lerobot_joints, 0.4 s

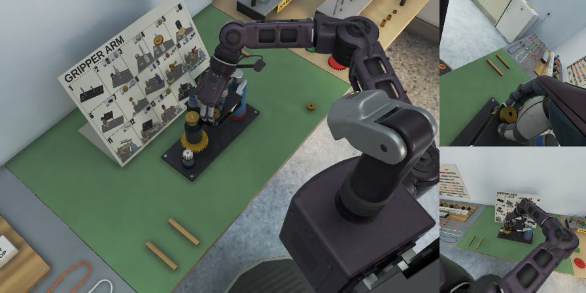R joints 94 25 -97 83 128 -67 -67, 475 16 178, 0 0 -100, -43 90 0, 27, tips 13 19 105, 20 59 106, 5 59 106, -9 34 55, -18 33 50. Torso joints 608. Base. Camera -76 314 1022, 46 -26 -85, -49 -87 0
{"j1.pos": 94.2, "j2.pos": 25.1, "j3.pos": -97.4, "j4.pos": 82.5, "j5.pos": 128.2, "j6.pos": -67.5, "j7.pos": -67.2, "grip.pos": 33, "thumb_x.pos": 12.7, "thumb_y.pos": 19.5, "thumb_z.pos": 104.5, "index_x.pos": 20.4, "index_y.pos": 59.4, "index_z.pos": 105.5, "middle_x.pos": 5.5, "middle_y.pos": 58.8, "middle_z.pos": 105.6, "ring_x.pos": -8.5, "ring_y.pos": 34.0, "ring_z.pos": 55.1, "little_x.pos": -17.7, "little_y.pos": 32.6, "little_z.pos": 49.7, "t1.pos": 608.3, "forward.pos": 0.0, "left.pos": 0.0, "turn_left.pos": 0.0}

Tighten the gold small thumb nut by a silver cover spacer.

{"j1.pos": 94.1, "j2.pos": 25.4, "j3.pos": -97.3, "j4.pos": 82.8, "j5.pos": 128.2, "j6.pos": -66.9, "j7.pos": -66.4, "grip.pos": 21, "thumb_x.pos": 12.7, "thumb_y.pos": 24.5, "thumb_z.pos": 104.5, "index_x.pos": 20.4, "index_y.pos": 53.4, "index_z.pos": 105.5, "middle_x.pos": 5.5, "middle_y.pos": 52.8, "middle_z.pos": 105.6, "ring_x.pos": -8.5, "ring_y.pos": 33.9, "ring_z.pos": 54.5, "little_x.pos": -17.3, "little_y.pos": 32.3, "little_z.pos": 49.2, "t1.pos": 608.3, "forward.pos": 0.0, "left.pos": 0.0, "turn_left.pos": 0.0}
